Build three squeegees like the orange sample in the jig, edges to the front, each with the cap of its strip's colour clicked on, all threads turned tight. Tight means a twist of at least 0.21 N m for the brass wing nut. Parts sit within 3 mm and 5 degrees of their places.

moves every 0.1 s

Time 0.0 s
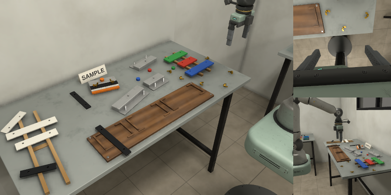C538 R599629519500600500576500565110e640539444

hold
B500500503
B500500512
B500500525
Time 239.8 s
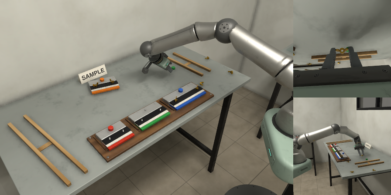C538 R527685549547576544432499574031e580606498

R475496446485497514500
R473498440484497515500e512482501
R472497439484497516500e513485503
R472497439483497516500e512489504
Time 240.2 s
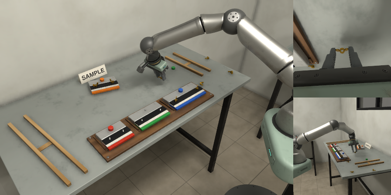C538 R515683524526593527429500570031e585597498

R472497438483497516500e510493504
R472496437483497516500e509497505
R472495437482497516500e507501506
R472496438482497515500e504505506
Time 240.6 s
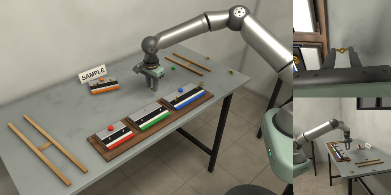C538 R503681496502600502426500567031e588595500

R472496438482497515500e501509506
R471495437482497515500e499512506
R472494438482497515500e497516506
R472493438481497515500e495520506
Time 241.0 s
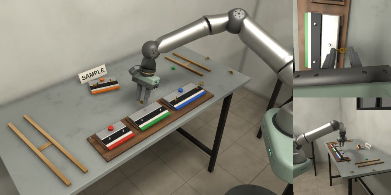C538 R491678469480595476423500563031e588600502

R473493439481497514500e492524505
R474493440482497514500e489527503
R475494444484497513500e488529501
R480498454486498511500
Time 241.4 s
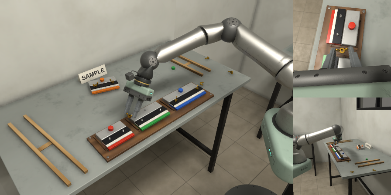C538 R479675443464580452420500560031e583610503

R485504465489498508500
R491509480493499505500
R496512492
R499508498
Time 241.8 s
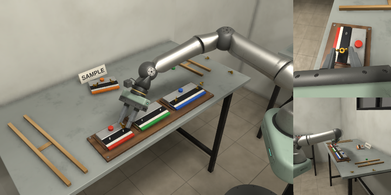C538 R475678433459571443419500558031e580618503

hold
hold
hold
R500503501
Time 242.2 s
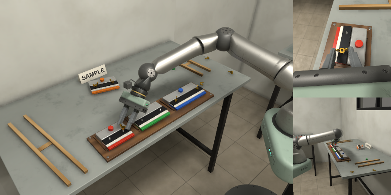C538 R475679432459571443419500558031e580619503

R500505502500499499500
R500505501
R500504500
R500504500
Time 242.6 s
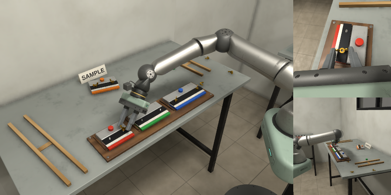C538 R475681433460571442418501558031e579620503

R500503500
R500502500
hold
hold
R500500500500500500513
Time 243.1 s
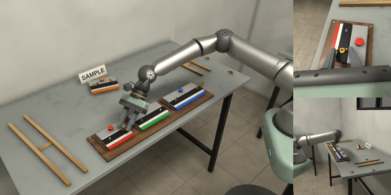C538 R475681433460571442418500558031e579620503

hold
hold
hold
R499499499503500498500
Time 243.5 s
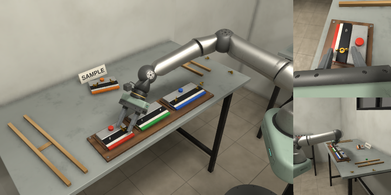C538 R475681433460572443418501558044e579620503

R499499498509501494500
R498499496516501489500
R496499494523500484500
R495499494527500481500e463472441
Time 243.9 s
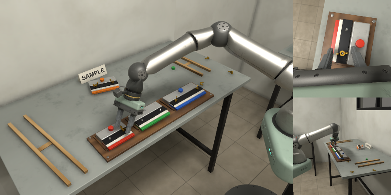C538 R473681431476591465419500558044e570607489

R495498494528500480500
R496498495525500483500
R497499495519500487500
R496500500512500491460
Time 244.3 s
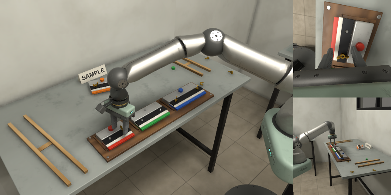C538 R472680429498600497419500558044e557604464

R492501504506500496460
R490501508502500499460
R491500510
R494500508
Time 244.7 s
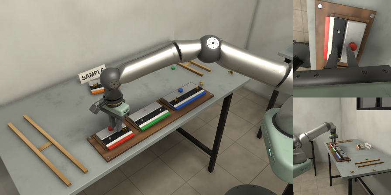C538 R468680432501600500419500558005e553607458

R497500504500500501480
hold
hold
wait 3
R510500511500493500500
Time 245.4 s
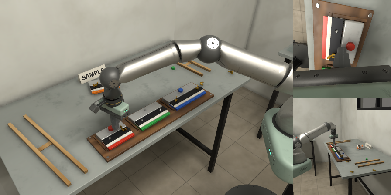C538 R467680433500600500419500558000e553608459

R518500520500486500500
R518499517500488500500
R515500505500493499500
R519500493e509491512
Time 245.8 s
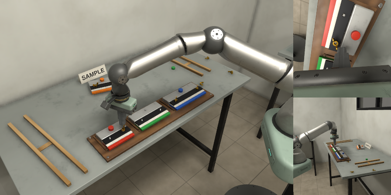C538 R474680438500600500410500544000e558602467

R522500487500499500500
R516501485
R504500484
R494500481
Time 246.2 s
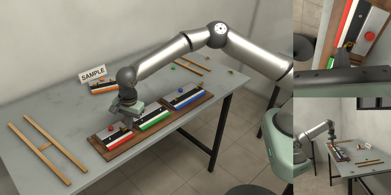C538 R481681433500600500410499543000e561599469

R487500478
R485500482
R484501495
R481500508
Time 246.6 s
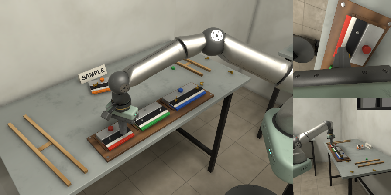C538 R475681427500600500410500543000e556603462

R478500513
R485500515
R496501516
R506500519
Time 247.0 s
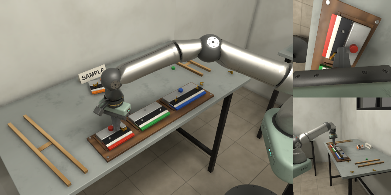C538 R469681432500600500410500543000e554607460

R512500522e511493523
R515500517
R516500505
R519500493
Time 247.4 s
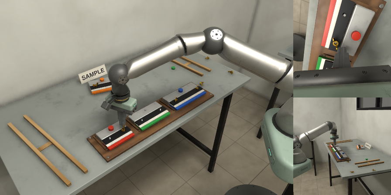C538 R475681438500600500410500543000e559603468

R522500488
R516500485
R505499484
R494500480
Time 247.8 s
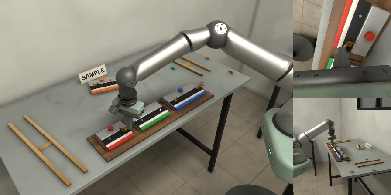C538 R481681433499600500410499543000e561599469

R487500478
R485500483
R485501495e491514490
R481500507
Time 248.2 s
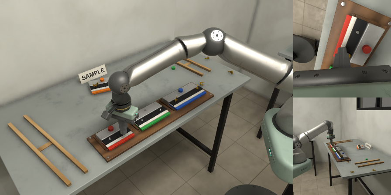C538 R475681427500600500410500543000e556603462

R478500513
R484500515
R495501516
R506500519
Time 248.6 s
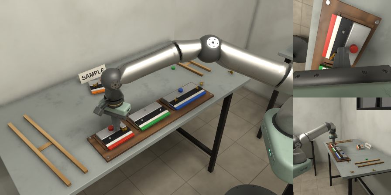C538 R469681432500600500410500543000e554608460

R512500522
R515500517
R516500505
R519500494
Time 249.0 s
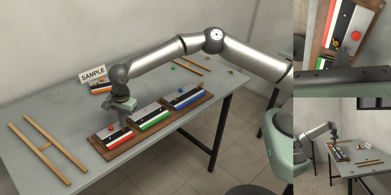C538 R475681438499600500410500543000e559603468

R522500488e509489510
R516500485
R505500484
R494501480
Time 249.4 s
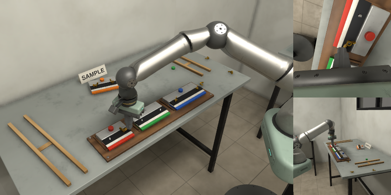C538 R481681433499600500410499543000e561599469

R487500478
R485500483
R484500494
R481500507
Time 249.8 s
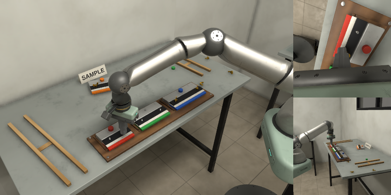C538 R475681427500600500410500543000e556603462

R478501512
R485501515
R495500516
R506499520
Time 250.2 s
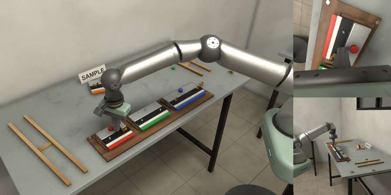C538 R469681432500600500410500543000e554607460

R513500523
R515500517e511492522
R515500504
R519500493
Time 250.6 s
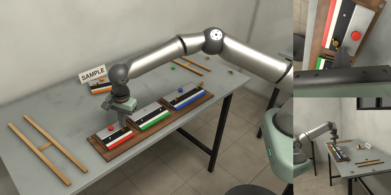C538 R475681439500600500410500543000e558603468

R522500487
R516500485
R505500485
R494500480
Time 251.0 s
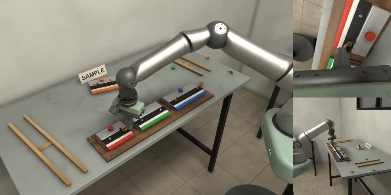C538 R481681433499600500410499543000e561599469

R487500478
R484500483
R486501494
R492500499
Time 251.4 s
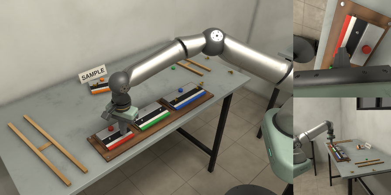C538 R475681427500600500410500543000e556603462

hold
R499500500
hold
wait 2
R500500501500500500540
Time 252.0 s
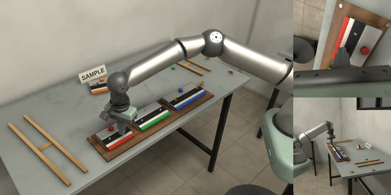C538 R474681426500600500410500543000e556603461

R500500501500500500540
R500500500500500500540
R499500500500500500511
hold
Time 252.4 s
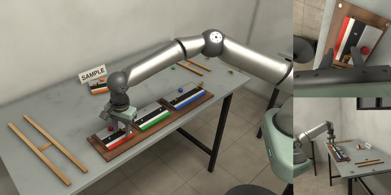C538 R474681427500600500410500543042e556603461

hold
R499500503500512500500
R497501508500533500500e500500500
R498500511500548500500e501498501
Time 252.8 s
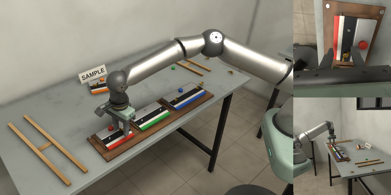C538 R473681429500600500429500571042e556603461

R501501512500552500500
R503500509500545500500
R504500505499532500500
R503500503500518500460
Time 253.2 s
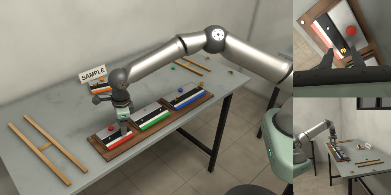C538 R475681432500600500481500598042e557600461

R501500502500507500460
R500501499500501500467
hold
R500501500500509500500
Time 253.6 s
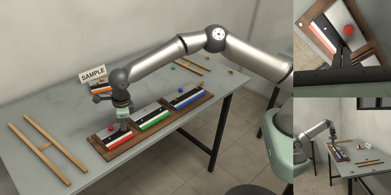C538 R475681432500600500484500599002e557599461

R500501500500525500500
R500501500500540500500e500496495
R500501500500551500500
R500501500499556500500
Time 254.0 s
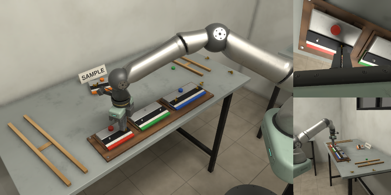C538 R475681432500600500539500592002e557597458

R500501500500558500500e501493491
R500501500500554500500
R500501500500547500500
R500501500500533500500
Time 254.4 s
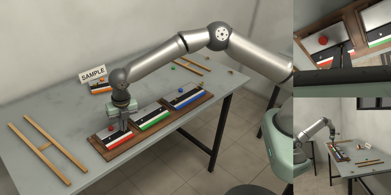C538 R475681432500600500595500531003e558593454

R500501500500516500500
hold
hold
R500500500500501500533
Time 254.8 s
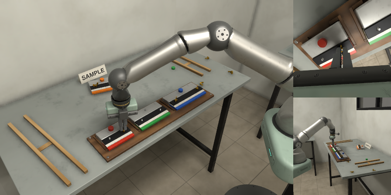C538 R475681432500600500597500524004e558593453

hold
hold
hold
R500498500
R501492501
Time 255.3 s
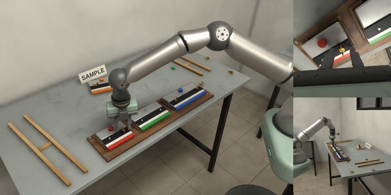C538 R475681432500600500597500523036e558593453

R504487504500499500504
R514485514500495500500
R526488525500492500500e522476524
R537492536501489500500e529473532
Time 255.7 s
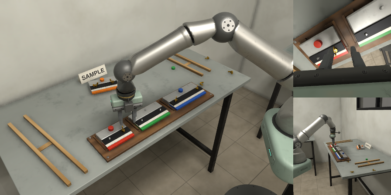C538 R481676438500600500596500530040e564585459

R543497541501487500500
R545499543500486500500
R546499544501486500500
R545499543502486500500e538479524
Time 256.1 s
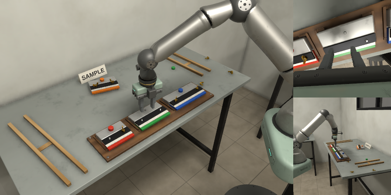C538 R501675457499600502587500549040e580573472

R544499543503486501500e539481522
R544499544503486502500
R544499544504486503500
R543499544506486505500
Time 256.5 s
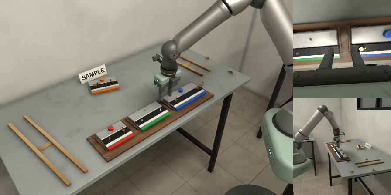C538 R518674474495600505576500565040e598564479

R543499545507486506500e544481505
R543498544507487507500e545483504
R543498545507487509500
R542498544508486511500
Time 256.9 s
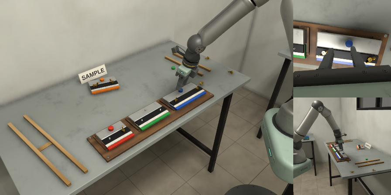C538 R540673496480597514558500581040e618556480

R542498544508486512500
R541498543507486512500
R540498542506487513500
R537501539505488513500
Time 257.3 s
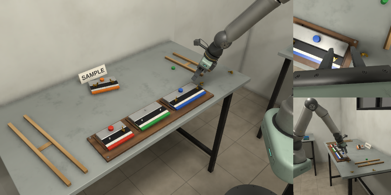C538 R558673515458589517539500592040e640554482

R532504533504490511500
R522512523503493507500
R513520514502496505500
R506521507
